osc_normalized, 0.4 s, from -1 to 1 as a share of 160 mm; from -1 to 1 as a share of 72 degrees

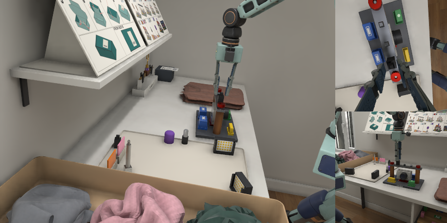R 502 -47 190, 1 -1 -100, -87 -49 -1, 31. Base. Camera 81 995 530, 50 -78 -38, -82 -57 9

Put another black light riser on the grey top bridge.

[0.149, 0.316, 0.123, -0.045, -0.034, 0.200, 0.55, 0.000, 0.000, 0.000]
